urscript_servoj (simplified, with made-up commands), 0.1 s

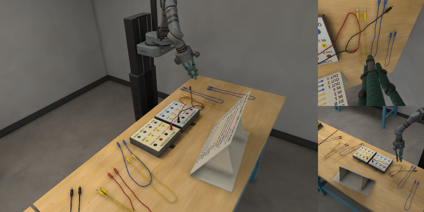R joints 20 24 30 106 -132 -58 -93, 550 -219 203, 28 30 -91, -67 74 4, 24. Torso joints 866. Base. Camera 1148 -1335 832, -52 64 -56, 80 60 -5
servoj([0.3551, 0.4208, 0.5246, 1.8423, -2.2989, -1.0174, -1.6279])
rq_move(207)
set_torso([0.866])
set_base([0.000, 0.000, 0.0000])

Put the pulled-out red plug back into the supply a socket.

servoj([0.3223, 0.4391, 0.6240, 1.8941, -2.2365, -0.8153, -1.8239])
set_base([0.000, 0.000, -0.0001])
